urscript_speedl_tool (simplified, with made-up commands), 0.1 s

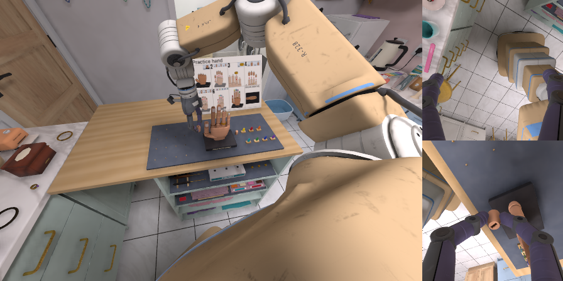R -55 390 422, 13 99 -3, 29 0 96, 11, tips 0 -12 146, 0 15 146. L -412 200 -55, 0 100 0, 76 0 65, 126, tips 0 75 146, 0 -74 147. Base. Head -40 48. Camera 536, 0 74 67, 100 0 0

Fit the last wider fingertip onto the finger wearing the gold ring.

right: speedl(in_tool([-0.043, 0.028, -0.130, 0.11, 0.00, 1.22]), a=5)
right: rq_move(255)
right: set_thumb([0.000, 0.000, 0.000])
right: set_index([0.000, 0.000, 0.000])
left: speedl(in_tool([0.000, 0.000, 0.000, 0.00, 0.00, 0.00]), a=5)
left: rq_move(0)
left: set_thumb([0.000, 0.000, 0.000])
left: set_index([0.000, 0.000, 0.000])
set_base([0.000, 0.000, 0.00])
set_head([0.00, 0.00])
